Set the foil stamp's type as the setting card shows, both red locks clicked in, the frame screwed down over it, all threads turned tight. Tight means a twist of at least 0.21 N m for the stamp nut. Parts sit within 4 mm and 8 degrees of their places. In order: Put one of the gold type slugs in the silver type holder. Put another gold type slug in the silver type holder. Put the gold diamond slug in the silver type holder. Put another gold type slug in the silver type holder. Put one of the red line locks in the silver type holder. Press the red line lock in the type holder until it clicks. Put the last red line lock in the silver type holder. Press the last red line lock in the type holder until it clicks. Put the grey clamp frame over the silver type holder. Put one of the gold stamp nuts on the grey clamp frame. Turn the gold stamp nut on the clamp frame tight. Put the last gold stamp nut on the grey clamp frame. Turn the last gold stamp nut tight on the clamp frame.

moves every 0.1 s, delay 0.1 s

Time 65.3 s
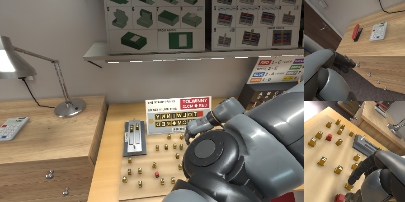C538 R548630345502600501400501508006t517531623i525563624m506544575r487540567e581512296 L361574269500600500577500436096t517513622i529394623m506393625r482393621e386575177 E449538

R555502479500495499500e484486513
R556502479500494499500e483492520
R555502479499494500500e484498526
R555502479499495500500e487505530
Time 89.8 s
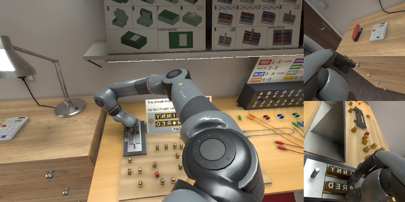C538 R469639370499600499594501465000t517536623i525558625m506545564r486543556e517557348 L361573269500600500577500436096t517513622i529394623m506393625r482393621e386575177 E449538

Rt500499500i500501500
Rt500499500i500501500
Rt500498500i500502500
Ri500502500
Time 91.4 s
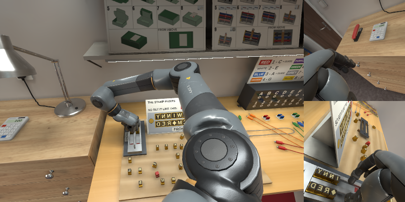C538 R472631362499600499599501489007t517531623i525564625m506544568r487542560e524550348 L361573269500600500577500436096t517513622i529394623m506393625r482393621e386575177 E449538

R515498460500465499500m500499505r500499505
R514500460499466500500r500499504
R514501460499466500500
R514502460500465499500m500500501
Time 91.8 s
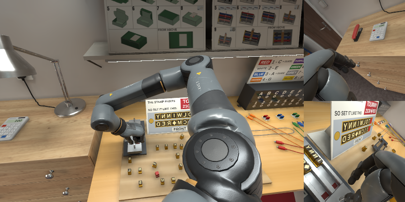C538 R478630344499600499591501541006t517531623i525563625m506544574r487540566e532545347 L361573269500600500577500436096t517513622i529394623m506393625r482393621e386575177 E449538

R515503460500465499500
R514507461499466500500e503497499
R513511464499467500500
R510514473500473500500
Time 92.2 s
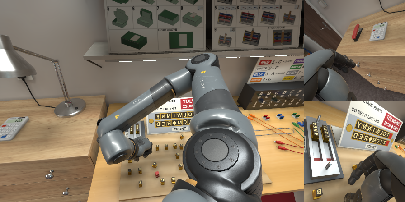C538 R484632327500600499557501582006t517531623i525563625m506544575r487540567e535544347 L361574269500600500577500436096t517513622i529394623m506393625r482393621e386576177 E449538

R506515484500481500500
R502509494500490500500
hold
R500500500
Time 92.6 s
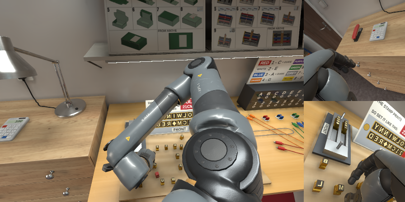C538 R487638319500600499530501596006t517531623i525563625m506544575r487540567e535547347 L361574269500600500577500436096t517513622i529394623m506393625r482393621e386576177 E449538

hold
R499500500t500497500i500502500
R496504502
R493508505t500498500
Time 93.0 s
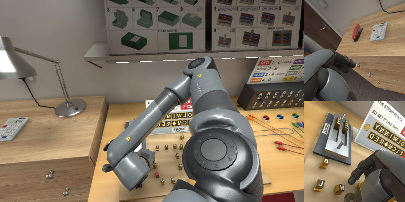C538 R486638319500600499530501595008t517529624i525564625m506544575r487540567e535547347 L361574269500600500577500436096t517513622i529394623m506393625r482393621e386576177 E449538

R493510504
R496511502
R499509501
R500506500
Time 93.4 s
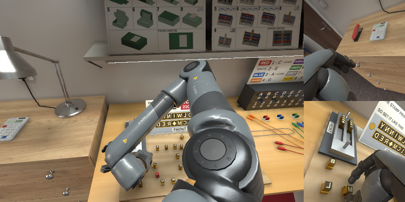C538 R484643320500600499530501595010t517528624i525565625m506544575r487540567e532550347 L361574269500600500577500436096t517513622i529394623m506393625r482393621e386576177 E449538

R500503500
hold
hold
Rt500503500i500497500
Rt500505500i500495500
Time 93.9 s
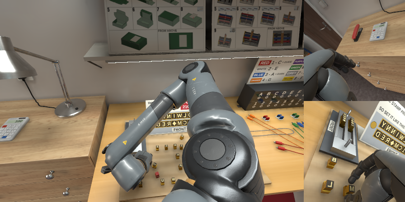C538 R484644320500600499530501595010t517528624i525565625m506544575r487540567e531551348 L361574269500600500577500436096t517513622i529394623m506393625r482393621e386576177 E449538

Rt500505500
Rt500504500i500495500
Rt500504500i500495500
Rt500502500i500495500
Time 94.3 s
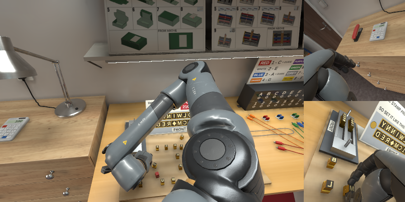C538 R484644320500600499530501595002t517533624i525560625m506544575r487540567e531551348 L361574269500600500577500436096t517513622i529394623m506393625r482393621e386576177 E449538

Rt500504499i499496498m500500499
Rt501509497i499492496m500500497r500500497
R500498500t502513495i499488494
R500486500m500500497r500500497
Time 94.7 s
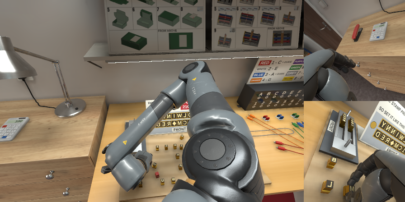C538 R484644320500600499530501595000t516534623i525558624m506544573r487540565e531551348 L361574269500600500577500436096t517513622i529394623m506393625r482393621e386576177 E449538

R500473500500501500500t502512496m500500497r500500497
R498471505500510500500i499488496m500500497r500500497
R496475512500521499500m500500497r500500497
R492481524500531499500
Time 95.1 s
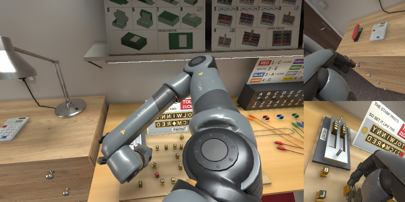C538 R483633322500600499540501592000t516535623i524558624m506544569r487540561e534546347 L361574269500600500577500436096t517513622i529394623m506393625r482393621e386576177 E449538

R487486535500537500500t503512497m500500497r500500497
R485491541500540500500
R486495543500541500500
R486498543500540500500t504512496m500500497r500501499e489503502
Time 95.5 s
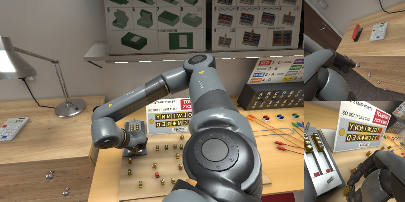C538 R478628337500600499583501556000t515535623i524558625m506544566r487540558e533545347 L361574269500600500577500436096t517513622i529394623m506393625r482393621e386576177 E449538

R486500543500540500500
R486502543501540500500
R486504541501539501500m500501499r500501499
R489507533501532501500
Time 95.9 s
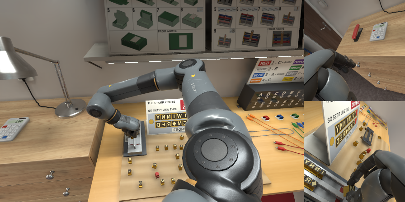C538 R472629356500600499600500498000t516535623i524558625m506544564r487541557e526548348 L361575269500600500577500436096t517513622i529394623m506393625r482393621e386576177 E449538

R493509523501522500500
R497515511501512500500
R500520503
R501514500
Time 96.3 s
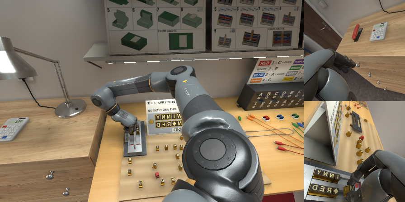C538 R470634365500600499595500468000t516535623i524558625m506545563r487542557e520554348 L361575269500600500577500436096t517513622i529394623m506393625r482393621e386576177 E449538

hold
R500500500
hold
hold
R500501501500503501500
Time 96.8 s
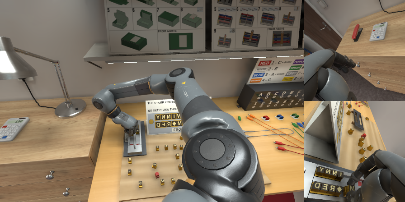C538 R470637365500600500595500469000t516535623i524558625m506545563r487542557e520556348 L361575269500600500577500436096t517513622i529394623m506393625r482393621e386576177 E449538

R500502503500505501500
R500504502500504500500
R500506500
R500507500
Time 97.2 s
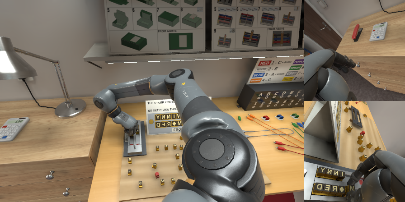C538 R469638365499600500593501464000t516535623i524558625m506545563r487542557e520557348 L361575269500600500577500436096t517513622i529394623m506393625r482393621e386576177 E449538

R500506500
R500503501
R500501502
Rt505511497i499487495r500501500
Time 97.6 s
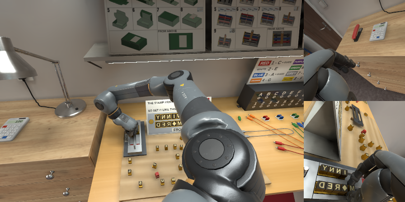C538 R470640366499600500593501464000t516535623i524558625m506545563r487542557e519558348 L361575269500600500577500436096t517513622i529394623m506393625r482393621e386576177 E449538

hold
hold
Rt501506498i499494498
Rt499501500i500501500r500499500
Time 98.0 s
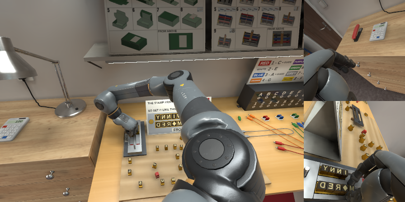C538 R470640366499600500593501464000t517534623i524558625m506545563r486543557e519558348 L361575269500600500577500436096t517513622i529394623m506393625r482393621e386576177 E449538

Rt499500500
Rt500499500i500502500
Rt500498500i500502500
Ri500502500
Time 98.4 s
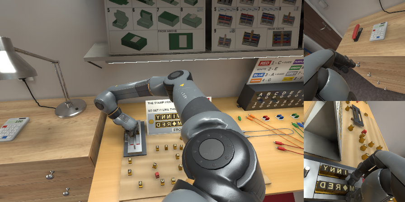C538 R470640366499600500593501464003t516533623i525560625m506545563r487542557e519558348 L361575269500600500577500436096t517513622i529394623m506393625r482393621e386576177 E449538

Rt500498500i500502500
Ri500502500
R500494500
R500483500
R506479500500498500500m500499504r500499504
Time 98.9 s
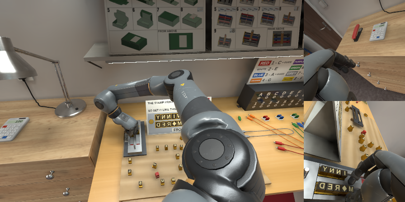C538 R470638366499600500593501464006t516531623i525562625m506545563r487542557e519557348 L361575269500600500577500436096t517513622i529394623m506393625r482393621e386576177 E449538

R518484498500495500500t501500500m500500506r500499505
R533490497499491500500t501499500m500500506r500499505
R545494497499487500500m500500506r500500506
R551497497500485500500m500500505r500499505
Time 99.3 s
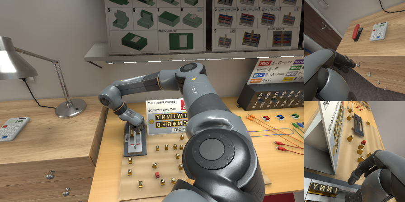C538 R480632365499600500597501474006t517530623i525563625m506544569r487541562e528552348 L361575269500600500577500436096t517513622i529394623m506393625r482393621e386576177 E449538

R553499496500485499500m500500504
R552499496500486499500m500500503
R551499496499486500500r500500501
R552501496499485500500
